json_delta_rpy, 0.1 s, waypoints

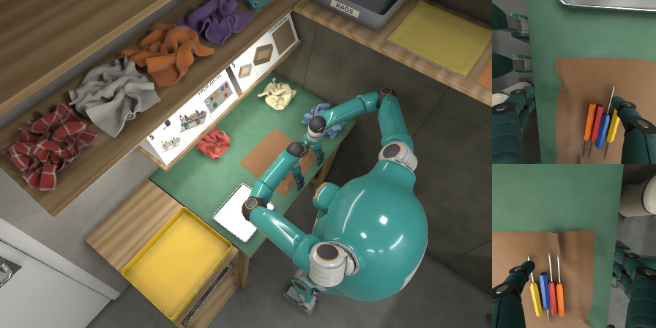R 362 -268 43, 0 1 -100, -100 -1 0, 119, tips 0 -69 146, 12 67 147, -12 67 147. L 360 -103 45, 0 0 -100, 100 0 0, 116, tips 0 66 147, 12 -67 148, -12 -67 148. Base. Camera 65 607 1422, 31 -41 -86, -78 -62 1

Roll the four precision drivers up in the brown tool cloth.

{"right": {"position": {"x": -0.3, "y": -2.8, "z": 0.0}, "rotation": {"roll": -0.1, "pitch": 0.8, "yaw": -0.1}, "grip": 0.89, "thumb": {"thumb_x": 0.0, "thumb_y": 3.0, "thumb_z": 0.0}, "index": {"index_x": 0.0, "index_y": -4.6, "index_z": 0.0}, "middle": {"middle_x": 0.0, "middle_y": -4.5, "middle_z": 0.0}}, "left": {"position": {"x": -1.2, "y": 1.6, "z": -2.0}, "rotation": {"roll": -0.1, "pitch": 0.0, "yaw": 0.5}, "grip": 0.93, "thumb": {"thumb_x": 0.0, "thumb_y": -0.2, "thumb_z": -1.5}, "index": {"index_x": 0.0, "index_y": 0.6, "index_z": -1.6}, "middle": {"middle_x": 0.0, "middle_y": 0.5, "middle_z": -1.6}}, "base": {"forward": 0.4, "left": 0.0, "turn_left": 0.0}}
